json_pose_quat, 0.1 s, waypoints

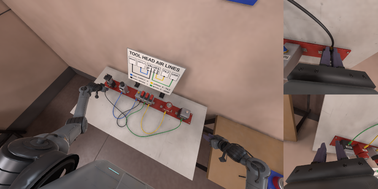R 425 -428 164, 34 22 -91, -53 85 0, 32. L 469 552 62, 40 0 -91, 1 100 0, 12. Base. Camera 214 25 948, 37 17 -91, 42 -91 0
{"right": {"position": [0.425, -0.428, 0.164], "rotation": [0.200, -0.268, 0.941, 0.058], "gripper": 0.032}, "left": {"position": [0.469, 0.552, 0.062], "rotation": [0.207, 0.005, 0.978, -0.001], "gripper": 0.012}, "base": [0.000, 0.000, 0.000]}

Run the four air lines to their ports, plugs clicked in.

{"left": {"position": [0.472, 0.552, 0.062], "rotation": [0.207, 0.006, 0.978, -0.001], "gripper": 0.000}, "base": [0.000, -0.001, 0.000]}
